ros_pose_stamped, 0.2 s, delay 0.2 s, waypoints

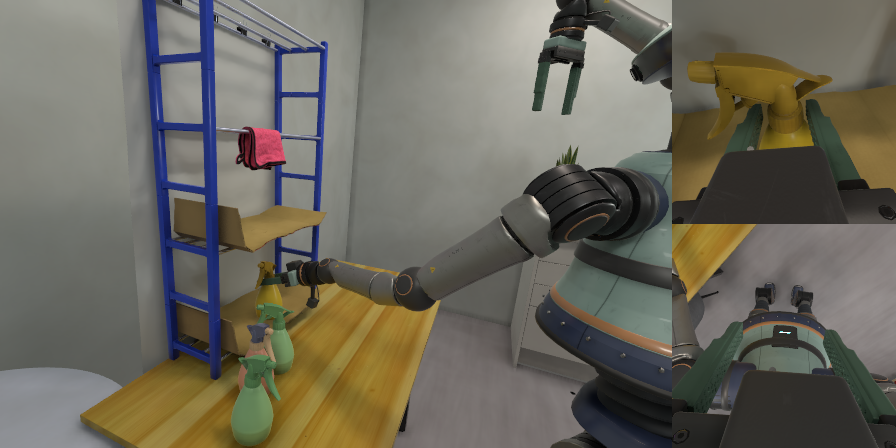R 285 16 1425, 0 0 -100, 0 -100 0, 80. L 651 588 906, 72 60 -35, 64 -76 0, 42. Camera -319 743 1313, 91 -34 -22, -34 -94 6
right_pose: {position: {x: 0.2847, y: 0.0165, z: 1.4250}, orientation: {x: -1.000, y: 0.001, z: 0.000, w: 0.001}}
right_gripper: {position: 0.0800}
left_pose: {position: {x: 0.6508, y: 0.5876, z: 0.9058}, orientation: {x: -0.772, y: -0.282, z: -0.534, w: 0.195}}
left_gripper: {position: 0.0424}

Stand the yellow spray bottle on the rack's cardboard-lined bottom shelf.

right_pose: {position: {x: 0.2840, y: 0.0164, z: 1.4253}, orientation: {x: -1.000, y: 0.001, z: 0.000, w: 0.001}}
left_pose: {position: {x: 0.6097, y: 0.5534, z: 0.9268}, orientation: {x: -0.772, y: -0.283, z: -0.535, w: 0.193}}
